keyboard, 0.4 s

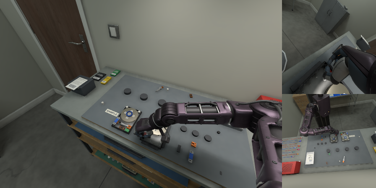R 7 504 258, 1 100 -1, -98 1 20, 1, tips 15 28 91, 16 46 92, 5 37 56, -8 35 50, -18 34 45. Base. Camera 1369, 0 68 73, 100 0 0

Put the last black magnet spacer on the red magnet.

> r2 z5 thumb -1 -10 3 index -1 8 2
